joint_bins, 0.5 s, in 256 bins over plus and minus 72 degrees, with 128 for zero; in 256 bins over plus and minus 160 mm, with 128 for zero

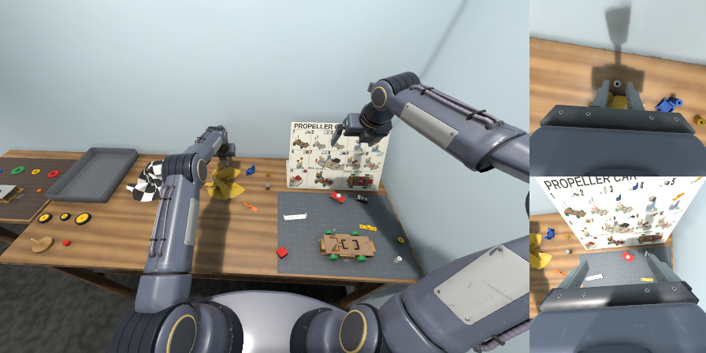R joints 24 23 42 80 -43 67 21, 568 -255 332, 40 0 -91, 0 -100 0, 110. L joints -2 73 -14 35 -8 49 4, 765 229 50, 37 2 -93, 6 -100 0, 30. Torso joints 498. Base. Camera 53 3 728, 66 3 -75, 5 -100 0

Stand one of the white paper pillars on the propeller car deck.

128 128 128 128 128 128 128 255 130 133 128 123 128 127 128 69 128 128 128 128
